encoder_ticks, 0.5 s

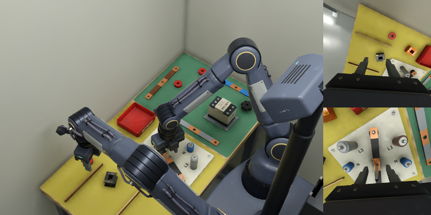R joints -23 40 13 106 -33 52 80, 390 -2 65, 0 -1 -100, -37 -93 1, 52. L joints -7 33 -4 79 -19 70 27, 534 228 156, 0 -1 -100, 30 -95 1, 52. Torso joints 507. Base. Camera -159 708 1458, 39 -48 -78, -78 -63 -1
1781,2500,2196,3254,1678,2638,2961,52,1971,2418,2001,2946,1837,2850,2360,52,507,0,0,2048

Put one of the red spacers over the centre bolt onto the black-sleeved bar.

1859,2390,2222,3179,1731,2788,2768,52,1971,2419,2001,2945,1837,2850,2360,52,507,0,0,2048
